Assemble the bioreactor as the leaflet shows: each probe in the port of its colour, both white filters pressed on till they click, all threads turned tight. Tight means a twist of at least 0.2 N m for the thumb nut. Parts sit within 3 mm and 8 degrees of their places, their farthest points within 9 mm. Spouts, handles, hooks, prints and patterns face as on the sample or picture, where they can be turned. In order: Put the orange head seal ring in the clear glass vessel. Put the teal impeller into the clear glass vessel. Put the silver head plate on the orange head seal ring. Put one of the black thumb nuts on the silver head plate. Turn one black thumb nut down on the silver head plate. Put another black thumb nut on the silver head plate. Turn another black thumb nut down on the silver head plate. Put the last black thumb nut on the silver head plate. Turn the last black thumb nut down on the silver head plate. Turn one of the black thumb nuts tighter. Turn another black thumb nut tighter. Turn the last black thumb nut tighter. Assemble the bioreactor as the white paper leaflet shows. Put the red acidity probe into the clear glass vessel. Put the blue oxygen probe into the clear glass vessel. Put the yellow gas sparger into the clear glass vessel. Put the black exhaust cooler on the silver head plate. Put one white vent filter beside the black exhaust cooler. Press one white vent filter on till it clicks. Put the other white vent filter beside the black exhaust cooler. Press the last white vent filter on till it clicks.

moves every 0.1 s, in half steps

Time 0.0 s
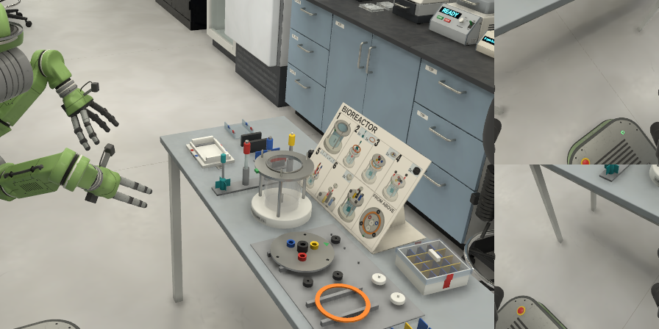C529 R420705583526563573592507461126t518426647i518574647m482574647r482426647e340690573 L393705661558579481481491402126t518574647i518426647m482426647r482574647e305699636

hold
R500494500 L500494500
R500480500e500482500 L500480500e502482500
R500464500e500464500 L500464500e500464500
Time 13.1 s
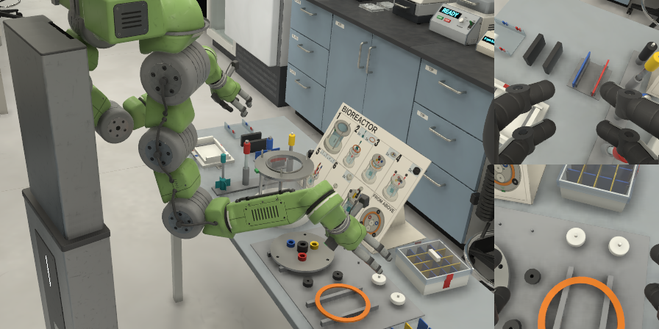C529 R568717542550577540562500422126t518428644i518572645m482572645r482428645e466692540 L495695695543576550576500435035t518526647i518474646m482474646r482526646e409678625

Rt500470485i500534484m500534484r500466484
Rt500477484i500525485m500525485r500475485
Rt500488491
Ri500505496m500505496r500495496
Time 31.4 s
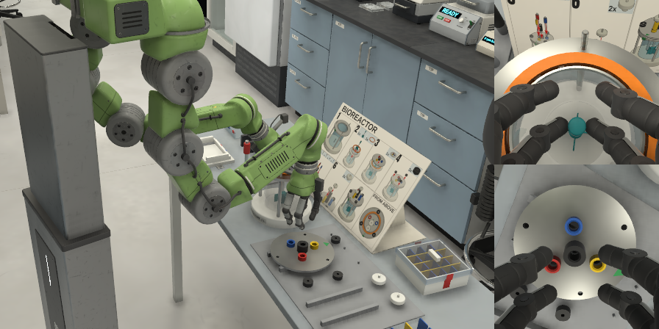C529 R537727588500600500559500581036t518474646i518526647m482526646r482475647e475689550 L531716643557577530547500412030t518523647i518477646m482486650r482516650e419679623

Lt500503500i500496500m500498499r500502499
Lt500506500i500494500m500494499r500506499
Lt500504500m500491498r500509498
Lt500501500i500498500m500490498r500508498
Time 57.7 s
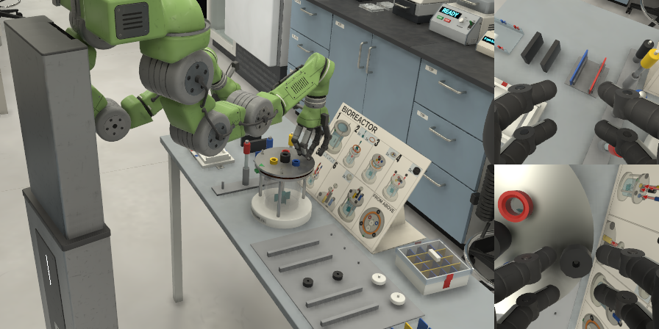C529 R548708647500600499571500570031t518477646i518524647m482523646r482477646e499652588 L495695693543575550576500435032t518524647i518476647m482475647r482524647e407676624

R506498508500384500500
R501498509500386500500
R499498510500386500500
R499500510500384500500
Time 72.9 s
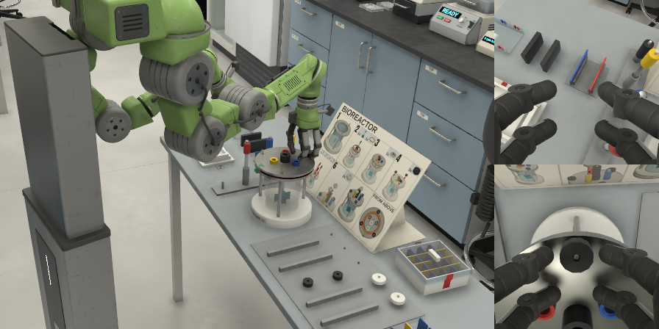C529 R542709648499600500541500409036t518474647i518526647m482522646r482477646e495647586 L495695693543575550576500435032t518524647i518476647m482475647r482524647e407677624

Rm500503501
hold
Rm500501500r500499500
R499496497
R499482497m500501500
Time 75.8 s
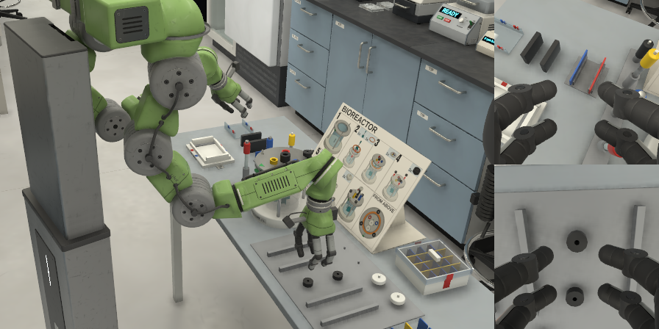C529 R542734555499600499459500591036t518474647i518526646m482526646r482474646e468686543 L495695693543576550576500435032t518524647i518476647m482475647r482524647e407676624

R498504499
hold
hold
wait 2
R497500501
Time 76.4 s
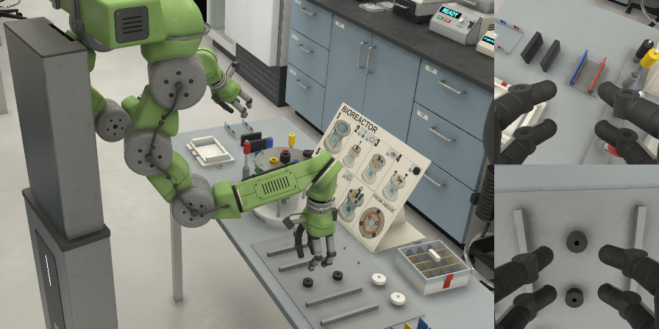C529 R542735555499600500459500591036t518474647i518526646m482526646r482474646e468686542 L495695693543575550576500435032t518524647i518476647m482475647r482524647e407676624

hold
hold
hold
R502514501e500494500 Le496488499
R508532503501500498500
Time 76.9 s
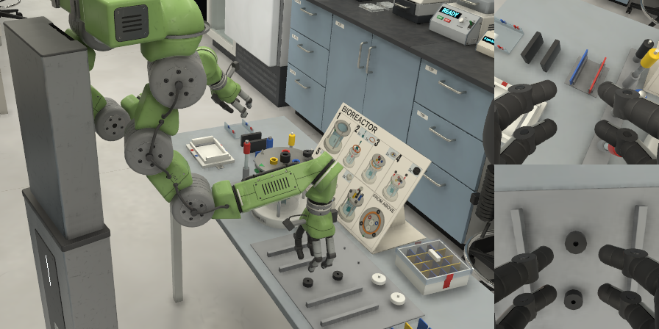C529 R543737556499600500459500591036t518474647i518526646m482526646r482474646e468686542 L495695693543576550576500435032t518524647i518476647m482475647r482524647e407675624

R509546503
R509554505
R507548504
R503542503
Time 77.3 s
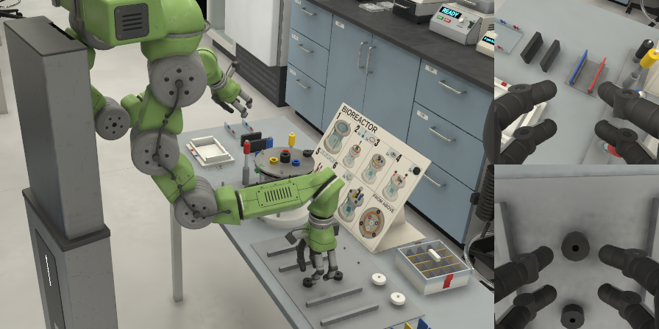C529 R545748557500600500459500591036t518474647i518526646m482526646r482474646e469687543 L495695693543576550576500435032t518524647i518476647m482475647r482524647e407675624

R500534500
R498528499
R498516499
hold
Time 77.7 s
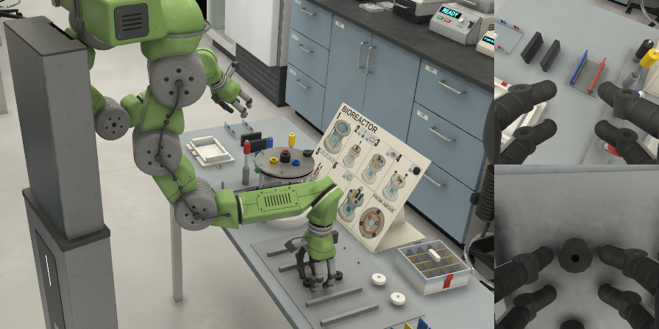C529 R545753557500600500459500591036t518474647i518526646m482526646r482474646e469688543 L495695693543575550576500435032t518524647i518476647m482475647r482524647e407675624

R498500499
hold
Rt500504499i500498500m500498500r500502500
Rt500506499i500492500m500492500r500508500
Ri500490500m500490500r500509500
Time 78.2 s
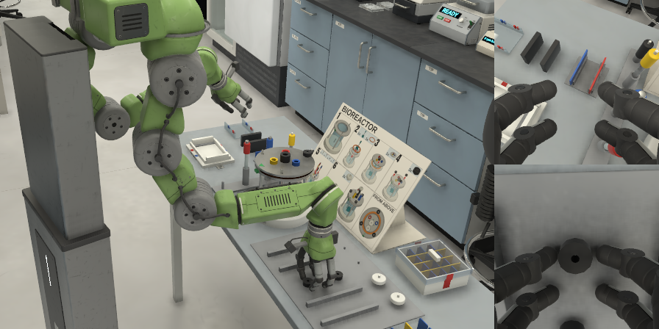C529 R545753557500600500459500591027t518478646i518522646m482522647r482478646e469688543 L495695693543575550576500435032t518524647i518476647m482475647r482524647e407675624

Rt500504500i500495500m500495500r500504500
Rt500499500i500499500r500501500
Rt500505499i500493498m500494498r500506498
Rt500510497i500485495m500487495r500514495
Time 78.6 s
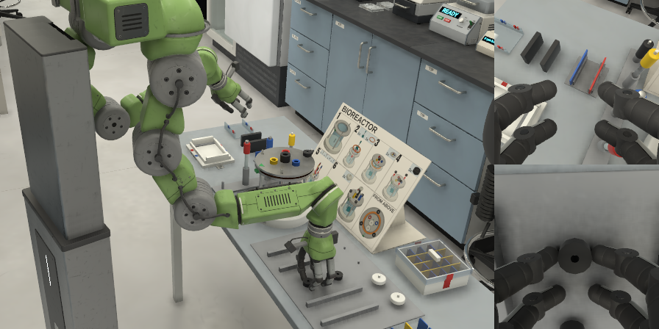C529 R545753557500600500459500591023t518479646i518519647m482515646r482484645e469688543 L495695693543575550576500435032t518524647i518476647m482475647r482524647e407675624

Rt500514495i500480492m500482493r500518493
R498496499m500487494
R498482499t500515495i500480492m500491497r500509497
R497466501501498498500t500513496i500483494m500495499r500505499
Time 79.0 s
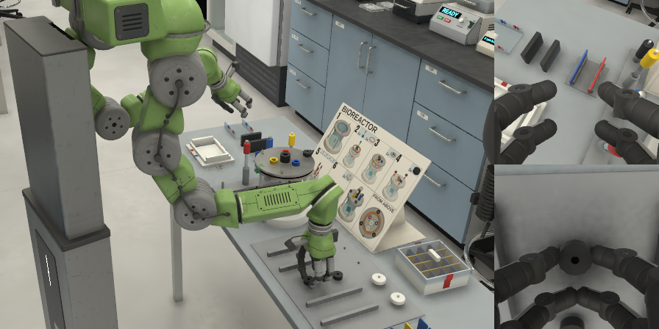C529 R545750557500600500459500591021t518481646i518518646m482506642r482494642e469688543 L495695693543575550576500435032t518524647i518476647m482475647r482524647e407675624

R497450509500490500500t500508498i500489497m500501501r500499501
R495442520500476500500t500507498i500490497m500503501r500497501
R493436540500450500500i500489496m500501500r500499500
R489438557500426500500t500509497i500487495m500498499r500502499
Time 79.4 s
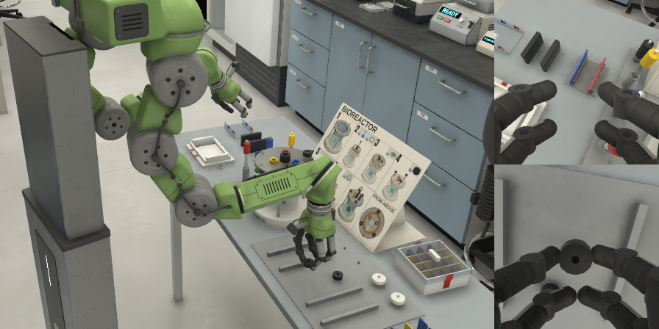C529 R544738563501600500437500578022t518480647i518518647m482508643r482492643e469686543 L495695693543575550576500435032t518524647i518476647m482475647r482524647e407675624

R488436572500408500500t500511496i500485494m500496498r500504498
R484436577499400502500t500512496i500483494m500494498r500506498
R483436579499398502500t500514495i500481493m500493497r500507497
R485436581500396500500t500515494i500479492m500492496r500508496
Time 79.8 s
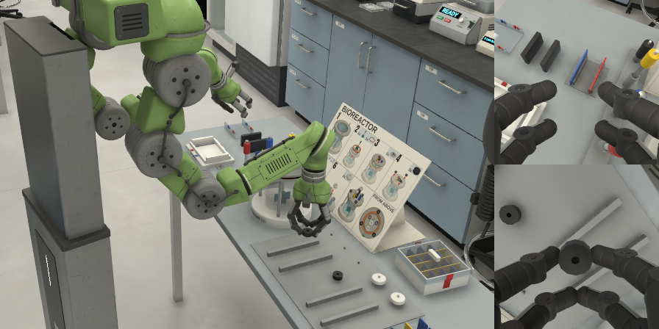C529 R541725579501600500401501516021t518481647i518518646m482506643r482494643e472683546 L495695693543575550576500435032t518524647i518476647m482475647r482524647e407675624

R485436581502396501500m500492496
R485436581501398503500
R485436580501398503500
R483436579502398501500
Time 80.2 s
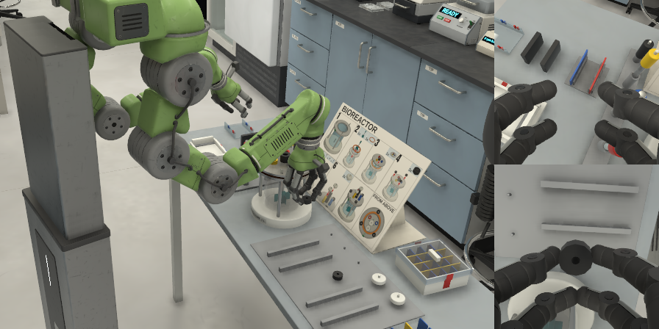C529 R538712597500600500418500443021t518481646i518518647m482506642r482494642e478677553 L495695693543575550576500435032t518524647i518476647m482475647r482524647e407675624

R477442579502398501500
R469450578500398500500
R458462574500400500500
R447474568502404501500
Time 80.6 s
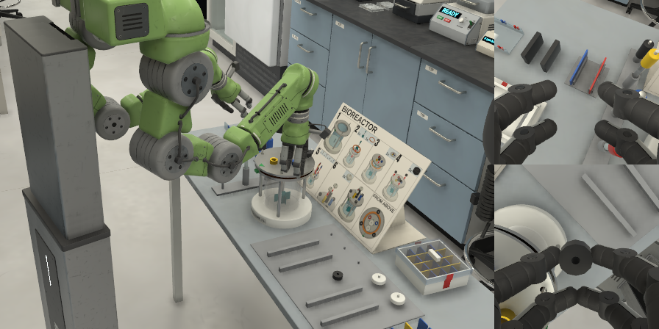C529 R530702613500600500477500403021t518481646i518518647m482506642r482494642e481668561 L495695693543575550576500435032t518524647i518476647m482475647r482524647e407675624

R446486560502414501500
R451494549502430501500e487476513 Le502502501
R466508531502454501500
R483518513502476501500
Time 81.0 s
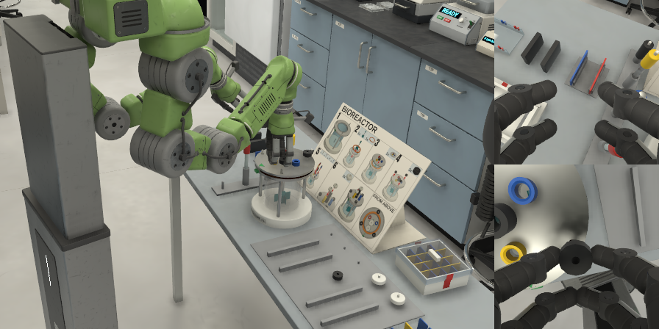C529 R522703622500600500522500402021t518481646i518518647m482506642r482494642e478665564 L495695693543575550576500435032t518524647i518476647m482475647r482524647e407675624

R492518504t500512495i500482493m500495498r500505498
Rt500508497i500488496m500501500r500499500
R499498497500500500500t500506498i500490497m500503501r500497501
Rt500507498
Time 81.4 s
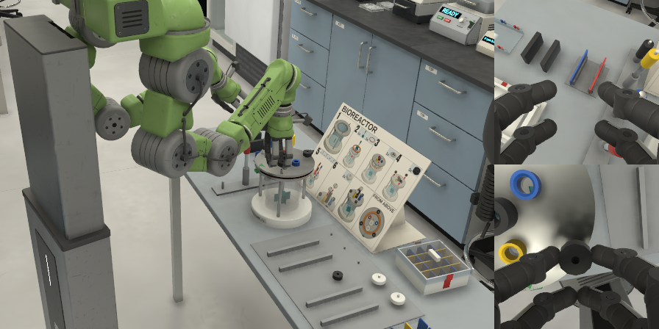C529 R521704622499600500524500403022t518481647i518518647m482508643r482492643e478666564 L495695693543576550576500435032t518524647i518476647m482475647r482524647e407675624

R499498497
R499500497i500490497
R501508498
R501514498
R499516497
